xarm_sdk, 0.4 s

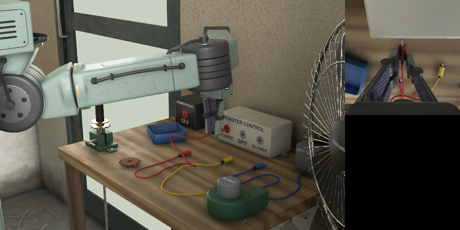R 811 75 57, 0 0 -100, -1 -100 0, 11. Base. Camera -125 -869 520, 61 73 -30, 77 -64 -2
arm.set_servo_cartesian([810.9, 75.3, 57.2, -179.9, 0.1, -0.7])
arm.set_gripper_position(80)
base.move(0.0, 0.0, 0.0)

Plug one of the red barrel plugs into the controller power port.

arm.set_servo_cartesian([830.0, 76.4, 57.3, -180.0, 0.1, -0.2])
arm.set_gripper_position(0)
base.move(-0.2, -0.2, 0.0)
